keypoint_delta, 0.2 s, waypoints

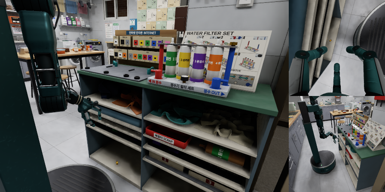R -303 500 867, 36 93 3, -72 30 -62, 59, tips 0 -38 152, 33 19 153, -33 19 153. Base. Camera 983, 1 35 94, 100 -2 0

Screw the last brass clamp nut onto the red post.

R500514500503499503497501497t500500500i500501500m500501500 B500500500
